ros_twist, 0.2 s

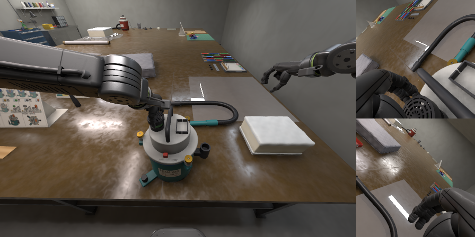R 550 -346 353, 25 5 -97, 95 20 25, 32, tips 12 17 105, 20 62 105, 5 61 105, -8 34 55, -18 33 50. L 432 70 296, 1 0 -100, -98 18 -1, 49, tips 11 -6 104, 21 -67 105, 4 -68 104, -9 -36 47, -18 -35 43. Base. Head 0 43. Camera 136 -2 569, 73 0 -68, 0 -100 0

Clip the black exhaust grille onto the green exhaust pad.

right_twist: {linear: {x: 0.000, y: 0.000, z: 0.000}, angular: {x: 0.00, y: 0.00, z: 0.00}}
right_gripper: {position: 0.032}
right_thumb: {thumb_x: 0.000, thumb_y: 0.000, thumb_z: 0.000}
right_index: {index_x: 0.000, index_y: 0.000, index_z: 0.000}
right_middle: {middle_x: 0.000, middle_y: 0.000, middle_z: 0.000}
right_ring: {ring_x: 0.000, ring_y: 0.000, ring_z: 0.000}
right_little: {little_x: 0.000, little_y: 0.000, little_z: 0.000}
left_twist: {linear: {x: -0.001, y: 0.004, z: -0.045}, angular: {x: 0.00, y: 0.00, z: 0.00}}
left_gripper: {position: 0.034}
left_thumb: {thumb_x: 0.000, thumb_y: 0.000, thumb_z: 0.000}
left_index: {index_x: 0.000, index_y: 0.000, index_z: 0.000}
left_middle: {middle_x: 0.000, middle_y: 0.000, middle_z: 0.000}
left_ring: {ring_x: 0.000, ring_y: 0.000, ring_z: 0.000}
left_little: {little_x: 0.000, little_y: 0.000, little_z: 0.000}
cmd_vel: {linear: {x: 0.000, y: 0.000}, angular: {z: 0.00}}
head: {pan: 0.00, tilt: 0.00}
